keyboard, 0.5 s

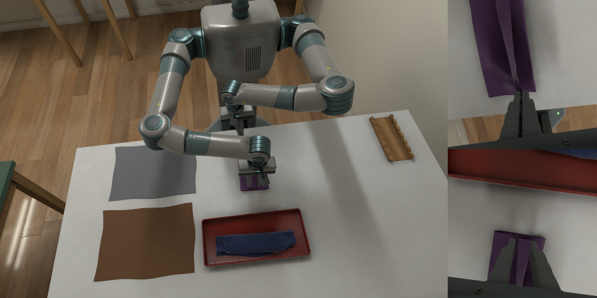R 60 1019 446, -3 100 0, -100 -3 -8, 28. L 15 1007 677, 10 99 1, -99 10 -7, 2. Base. Camera 1934, -5 86 51, 100 6 0

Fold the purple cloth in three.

R> d1 f23 w2 z3 L> z3
